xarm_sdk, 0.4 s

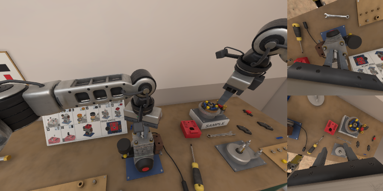R 409 -362 317, 28 -11 -95, 54 -80 25, 53. L 383 -50 202, 0 0 -100, 47 88 0, 15. Base. Camera 128 -14 542, 82 -13 -55, -16 -99 0
right.set_servo_cartesian([409.4, -361.9, 317.2, 165.2, -9.5, 36.7])
right.set_gripper_position(411)
left.set_servo_cartesian([382.9, -50.4, 201.8, 179.9, -0.3, 151.8])
left.set_gripper_position(115)
base.move(0.0, 0.0, 0.0)

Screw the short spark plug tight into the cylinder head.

left.set_servo_cartesian([382.8, -51.2, 201.7, 179.9, -0.3, 98.0])
left.set_gripper_position(53)
